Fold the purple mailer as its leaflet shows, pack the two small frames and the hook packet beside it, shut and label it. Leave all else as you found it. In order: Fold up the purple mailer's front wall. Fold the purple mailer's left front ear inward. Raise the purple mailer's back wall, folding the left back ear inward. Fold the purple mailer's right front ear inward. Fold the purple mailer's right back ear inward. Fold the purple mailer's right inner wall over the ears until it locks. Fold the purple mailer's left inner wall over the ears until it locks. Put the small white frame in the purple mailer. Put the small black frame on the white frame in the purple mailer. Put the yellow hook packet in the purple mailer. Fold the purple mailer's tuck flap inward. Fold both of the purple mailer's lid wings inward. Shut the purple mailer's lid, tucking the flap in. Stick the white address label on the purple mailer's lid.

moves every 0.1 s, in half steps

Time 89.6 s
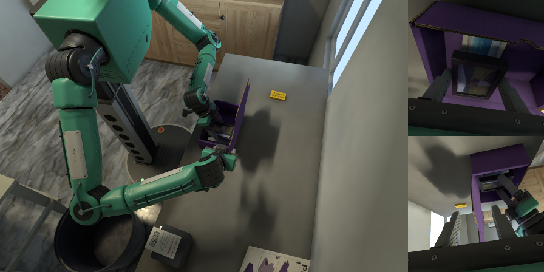C559 R503695352523570568405500532051e401671297 L498730393540591487531500595076e489687493

L502556501
L497538501
L497520503500500500514
hold
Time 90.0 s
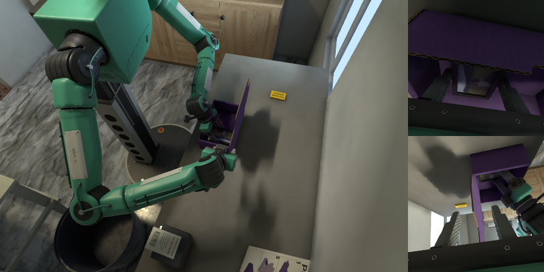C559 R503695352523570568405500532051e401671297 L498739393540591487531500595081e487689493

L499498502
L499480502
L497462501
L499436504
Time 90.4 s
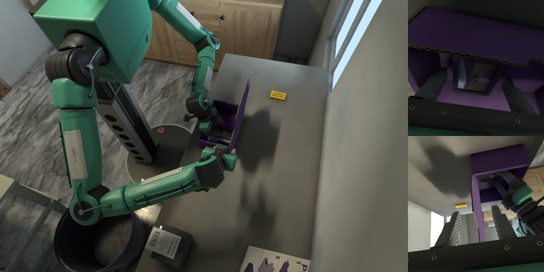C559 R503695352523570568405500532051e401671297 L498736393540591487531500595090e487689493

L501416509e526478498
L511410526501500503500e534472513
L517418547503502505500e532472531
L528440571503502509500e526474558
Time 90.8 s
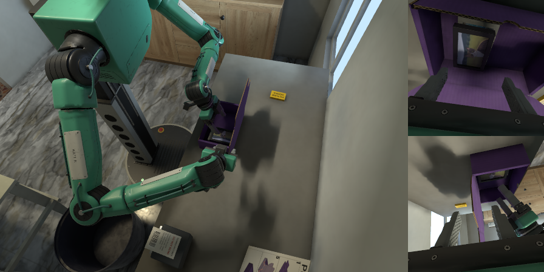C559 R503696352523569568405500532051e401671297 L500719398539591487532500595090e493684496

L537462589503502511500e521476580
L542482603505500512500e513478594
L543494605505502512497e507476599
L543498605505502512500e503472599
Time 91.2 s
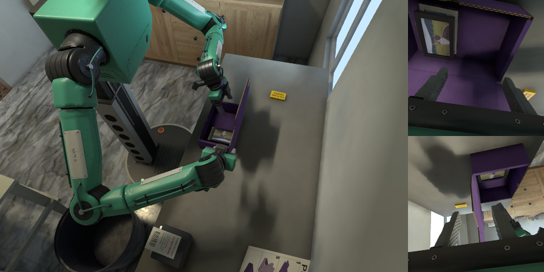C559 R503695352523570568405500532051e401671297 L508714415532594489533500595090e496679515

L543498605505502512500
L543498605505502512500
L545500606505502512496
L547500605505500512500
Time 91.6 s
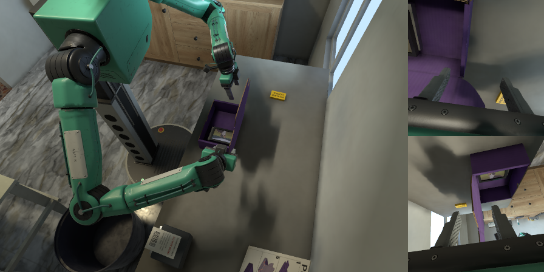C559 R503695352523570568405500532051e401671297 L517714437523597491535500594082e495672536

L553502600505500512497
L565502587505502512500
L577502568505502512500e510462528
L592504541505502512500
